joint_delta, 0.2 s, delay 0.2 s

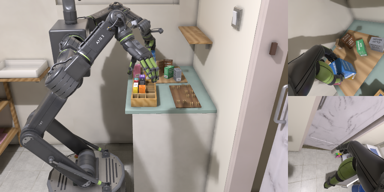R joints 142 96 -101 130 75 -111 61, 319 -444 343, -1 -1 -100, 79 -62 0, 96, tips 15 -12 123, 21 106 124, 4 106 125, -13 107 122, -28 104 102. L joints 110 44 -112 111 70 -100 125, 482 267 210, 0 2 -100, -48 -88 -2, 39, tips 16 -17 125, 21 -71 124, 3 -71 125, -10 -40 66, -22 -39 60. Torso joints 407. Base. Camera 187 -1338 708, 14 88 -45, 99 -15 0

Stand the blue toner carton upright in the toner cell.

R501501501501501500500500t500500500 L527296461445678477740485t500493499i500503500m500503499r500500501l500500500 B500500500
